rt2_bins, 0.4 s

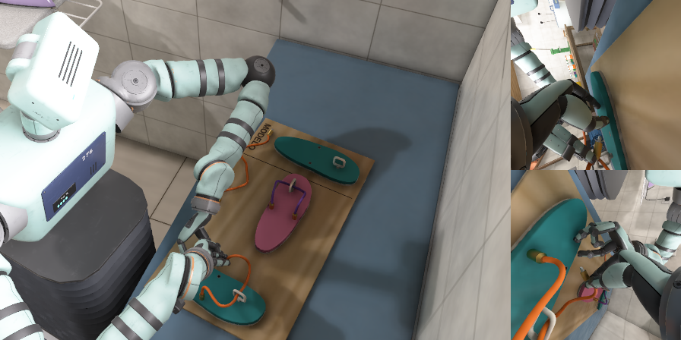R 462 52 874, 49 49 -72, -79 60 -13, 0, tips 14 35 106, 13 50 106, 5 37 57. L 409 36 836, 65 -41 -64, 53 84 0, 9, tips 13 -24 104, 13 -55 105, 5 -36 63. Base. Camera 768 -414 1874, -29 56 -78, 87 49 3

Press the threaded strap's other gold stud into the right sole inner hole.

0 126 123 127 128 101 179 255 128 128 128 128 128 128 128 128 128 128 128 128 128 128 128 225 128 128 128 128 128 129 128 128 128 128 128 128
